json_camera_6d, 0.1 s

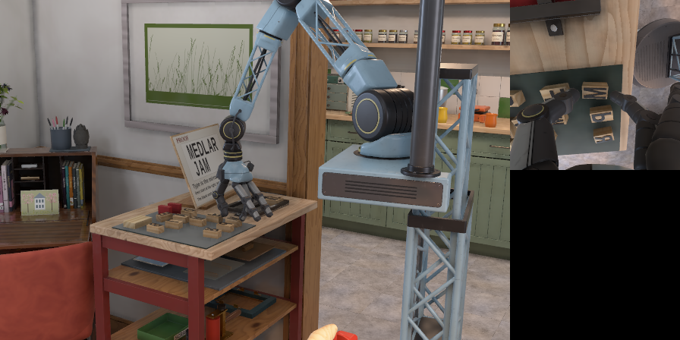R -70 139 2081, 0 98 20, 77 13 -63, 54, tips 0 -40 175, 30 124 157, 0 37 178, -30 124 157. Base. Camera 616, 1 -98 -21
{"arm": {"position": [-0.070, 0.139, 2.081], "rotation": [0.639, -0.153, 0.753, 0.769, 0.126, -0.627], "gripper": 0.054, "thumb": [0.000, -0.040, 0.175], "index": [0.030, 0.124, 0.157], "middle": [0.000, 0.037, 0.178], "ring": [-0.030, 0.124, 0.157]}, "base": [0.000, 0.000, 0.000]}

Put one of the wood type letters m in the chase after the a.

{"arm": {"position": [-0.070, 0.147, 2.083], "rotation": [0.639, -0.155, 0.753, 0.769, 0.127, -0.626], "gripper": 0.049, "thumb": [0.000, -0.037, 0.175], "index": [0.030, 0.124, 0.158], "middle": [0.000, 0.034, 0.178], "ring": [-0.030, 0.124, 0.157]}, "base": [0.000, 0.000, 0.000]}
